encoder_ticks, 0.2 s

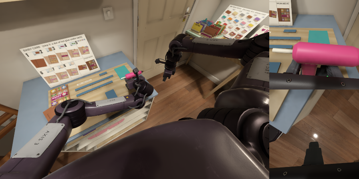R joints 115 68 -130 96 -73 7 68, 456 -419 75, 0 0 -100, 74 -67 0, 0. L joints 63 -11 -106 76 59 -96 47, 530 -162 126, 88 11 -46, 9 -99 -6, 48. Torso joints 700. Base. Head -23 55. Camera 122 -32 600, 53 -22 -82, -38 -92 0
3360,2822,567,3138,1221,2133,2818,0,2760,1918,840,2914,2714,960,2579,48,700,0,0,2048,1791,2673

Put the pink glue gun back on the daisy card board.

3359,2821,568,3139,1221,2133,2820,0,2769,1894,831,2908,2726,909,2608,47,700,0,0,2048,1791,2673
